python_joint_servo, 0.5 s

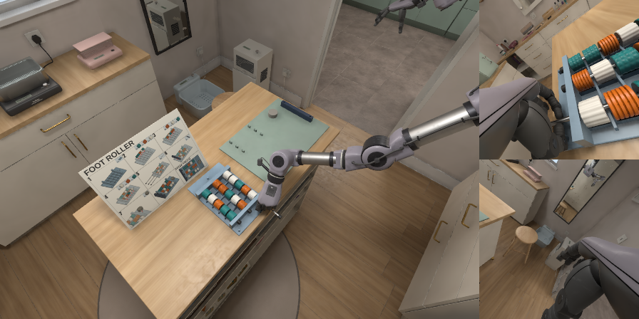R joints -30 114 127 40 -34 81, 487 -386 1201, 0 0 -100, 100 0 0, 96, tips 15 -12 123, 26 105 124, 5 106 125, -16 106 122, -40 102 103. L joints 27 22 37 -18 -70 101, 452 609 871, -1 0 -100, 26 -97 0, 0, tips 15 -35 108, 22 -55 110, 5 -45 64, -12 -41 57, -28 -39 52. Torso joints 782. Base. Camera 228 1024 1837, 38 -44 -81, -76 -65 0
right.servo_j([-0.529, 1.986, 2.210, 0.693, -0.586, 1.411])
right.gripper.move(0.096)
right.move_thumb(0.015, -0.012, 0.123)
right.move_index(0.026, 0.105, 0.124)
right.move_middle(0.005, 0.106, 0.125)
right.move_ring(-0.016, 0.106, 0.122)
right.move_little(-0.040, 0.102, 0.103)
left.servo_j([0.476, 0.387, 0.637, -0.322, -1.218, 1.760])
left.gripper.move(0.000)
left.move_thumb(0.015, -0.035, 0.108)
left.move_index(0.022, -0.055, 0.110)
left.move_middle(0.005, -0.045, 0.064)
left.move_ring(-0.012, -0.041, 0.057)
left.move_little(-0.028, -0.039, 0.052)
torso.move(0.782)
base.move(0.000, 0.000, 0.000)

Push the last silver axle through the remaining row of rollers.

left.servo_j([0.476, 0.387, 0.636, -0.322, -1.218, 1.760])
left.gripper.move(0.007)
left.move_thumb(0.015, -0.030, 0.108)
left.move_index(0.022, -0.060, 0.109)
left.move_middle(0.005, -0.044, 0.067)
left.move_ring(-0.012, -0.041, 0.059)
left.move_little(-0.027, -0.039, 0.054)
